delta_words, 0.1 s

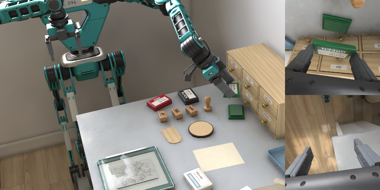R -360 721 1434, 0 100 0, 97 0 26, 94. L 230 840 1298, 61 79 -9, 14 0 99, 83. Camera 957, -5 54 84, 100 10 0

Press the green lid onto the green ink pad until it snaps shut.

R right 0 L right 10 up 2 away 1 tipaway 0 close 17
